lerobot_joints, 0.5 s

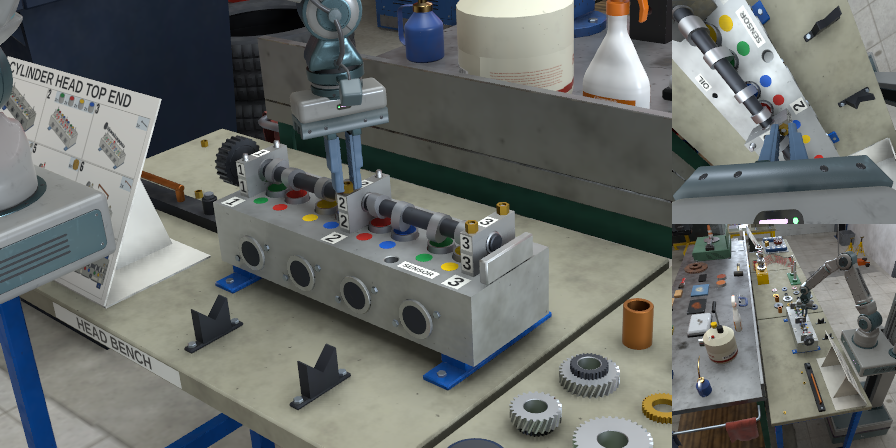R joints 64 32 20 110 -16 40 -98, 377 -360 188, 1 0 -100, -88 47 -1, 12. Torso joints 602. Base. Camera -470 -1262 712, 61 67 -43, 71 -70 -9
{"j1.pos": 64.4, "j2.pos": 32.3, "j3.pos": 19.7, "j4.pos": 109.9, "j5.pos": -15.5, "j6.pos": 39.9, "j7.pos": -97.8, "grip.pos": 11, "t1.pos": 601.7, "forward.pos": 0.0, "left.pos": 0.0, "turn_left.pos": 0.0}

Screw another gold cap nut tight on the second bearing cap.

{"j1.pos": 50.8, "j2.pos": 30.9, "j3.pos": 2.6, "j4.pos": 110.1, "j5.pos": -2.3, "j6.pos": 38.6, "j7.pos": -44.1, "grip.pos": 7, "t1.pos": 601.7, "forward.pos": 0.0, "left.pos": 0.0, "turn_left.pos": 0.0}
